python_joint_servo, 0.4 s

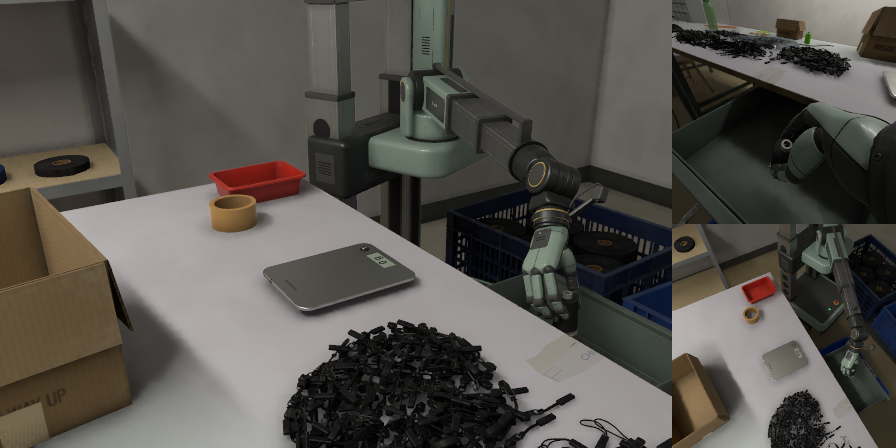R joints 41 87 156 156 -23 -48 74, 684 -584 720, 45 -5 -89, -11 -99 0, 31, tips 15 24 124, 21 68 125, 4 71 125, -12 65 122. Torso joints 419. Camera 1013 -1543 1269, -61 70 -38, 76 65 -3
arm.servo_j([0.707, 1.521, 0.156, 0.156, -0.406, -0.829, 1.299])
arm.gripper.move(0.031)
arm.move_thumb(0.015, 0.024, 0.124)
arm.move_index(0.021, 0.068, 0.125)
arm.move_middle(0.004, 0.071, 0.125)
arm.move_ring(-0.012, 0.065, 0.122)
torso.move(0.419)

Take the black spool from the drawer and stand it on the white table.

arm.servo_j([0.707, 1.587, 0.156, 0.156, -0.384, -0.889, 1.266])
arm.gripper.move(0.015)
arm.move_thumb(0.016, 0.038, 0.121)
arm.move_index(0.021, 0.059, 0.123)
arm.move_middle(0.004, 0.064, 0.124)
arm.move_ring(-0.012, 0.063, 0.122)
